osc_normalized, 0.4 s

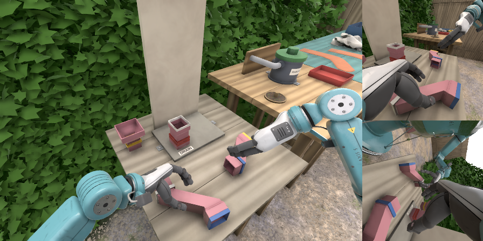R 483 -319 147, 62 15 -77, -25 97 -1, 80, tips 15 -1 124, 21 95 126, 5 94 126. L 443 -122 72, -39 -59 -71, -83 55 0, 55, tips 15 -12 125, 21 -81 125, 4 -82 125. Base. Head -20 40. Camera 225 -29 524, 72 -27 -64, -35 -94 0

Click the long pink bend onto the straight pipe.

[0.000, 0.000, 0.000, 0.000, 0.000, 0.000, -0.66, 0.000, 0.000, 0.000, 0.000, 0.000, 0.000, 0.000, 0.000, 0.000, -0.091, -0.145, -0.178, 0.000, 0.000, 0.000, 0.16, 0.001, -0.021, 0.000, 0.000, 0.029, 0.000, 0.000, 0.030, 0.000, 0.000, 0.000, 0.000, 0.000, 0.000]
